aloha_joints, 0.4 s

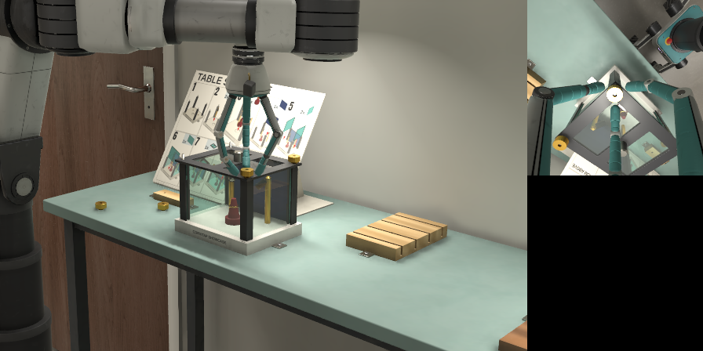R joints 92 64 -95 119 -91 86 130, 393 -230 174, -1 0 -100, -26 97 0, 36, tips 0 -24 199, 21 12 199, -21 12 199. Torso joints 450. Base. Camera -795 -1332 637, 72 64 -28, 67 -74 1
[1.600, 1.124, -1.665, 2.084, -1.596, 1.507, 2.274, 0.20, 0.000, -0.024, 0.199, 0.021, 0.012, 0.199, -0.021, 0.012, 0.199, 0.450, 0.000, 0.000, 0.000]

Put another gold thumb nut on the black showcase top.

[1.632, 1.116, -1.635, 2.134, -1.603, 1.511, 2.227, 0.20, 0.000, -0.025, 0.199, 0.021, 0.012, 0.199, -0.020, 0.012, 0.199, 0.451, 0.000, 0.000, 0.000]
